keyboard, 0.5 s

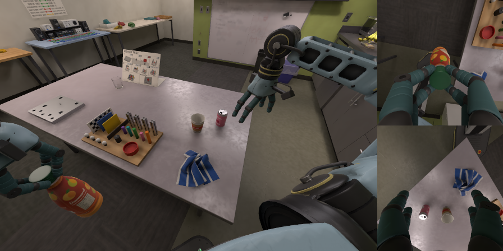R 234 310 386, 0 100 0, -90 0 -43, 112, tips 19 -66 131, 19 66 131, -19 66 131, -19 -66 131. L -308 278 128, 0 100 -1, 28 1 96, 16, tips 19 16 130, 19 -16 130, -19 -13 130, -19 12 130. Base. Camera 1425, 0 71 71, 100 0 0

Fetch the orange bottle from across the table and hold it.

L> x15 B 13 17 -0.8
